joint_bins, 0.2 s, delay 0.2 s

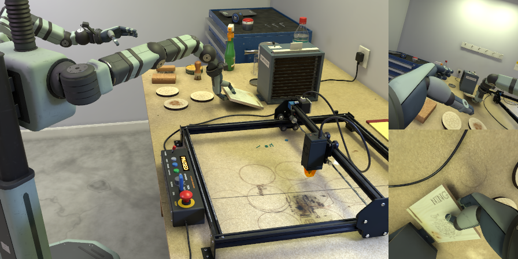R joints 97 6 30 20 57 -35 160, 703 -357 51, 67 -56 -48, -38 29 -88, 4, tips 14 36 101, 17 53 105, 4 53 105, -10 53 103. L joints 118 45 34 94 -44 -14 -5, 573 92 240, -8 -98 -19, -93 14 -33, 81, tips 13 10 103, 18 -89 104, 3 -89 105, -11 -90 102. Torso joints 691. Camera -631 -1115 696, 72 51 -47, 58 -81 0

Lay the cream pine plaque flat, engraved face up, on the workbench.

128 128 128 128 128 128 128 0 128 128 128 128 128 128 128 128 128 128 128 128 128 128 128 128 128 128 128 255 128 128 128 128 128 128 128 128 128 128 128 128 128
